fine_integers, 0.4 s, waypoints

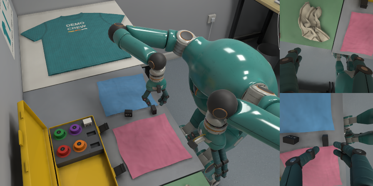R 347 -84 853, 1 1 -100, -97 24 0, 36, tips 0 -27 145, 12 26 146, -12 26 146. L 415 312 1012, 0 0 -100, 0 -100 0, 126, tips 0 75 145, 12 -74 147, -12 -74 147. Base. Camera 790 581 1689, -34 -63 -70, -88 48 0
34718,-8442,85316,-19266,24664,92,3585,0,-2700,14521,1152,2598,14649,-1152,2592,14622,41517,31159,101193,31413,7,2,12610,0,7514,14545,1151,-7402,14656,-1152,-7403,14656,0,0,0

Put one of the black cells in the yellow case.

35159,-9200,81086,-19495,25086,-481,3600,0,-2681,14519,1152,2525,14638,-1152,2606,14618,41518,31152,101189,31414,7,-1,12610,0,7514,14545,1152,-7403,14656,-1151,-7403,14656,5,-1,0
